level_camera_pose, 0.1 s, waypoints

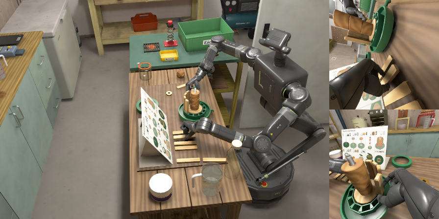R 137 1176 1468, 5 75 -66, -100 -1 -9, 17, tips 15 24 125, 16 68 125, 7 45 63, -10 43 55, -22 42 51. L 71 1252 1193, -52 85 -5, 9 0 -100, 8, tips 15 -30 124, 15 -64 125, 7 -44 68, -10 -40 60, -21 -39 54. Base. Camera 1286, -2 66 75, 100 4 0
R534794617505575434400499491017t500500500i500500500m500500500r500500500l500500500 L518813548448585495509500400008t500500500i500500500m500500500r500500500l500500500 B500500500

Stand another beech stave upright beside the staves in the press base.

R534792621505574433400499491020i499506501m500500501l501499501 L519806551460592493518500402000t501493498i501507498m500500497r500499497l500499499
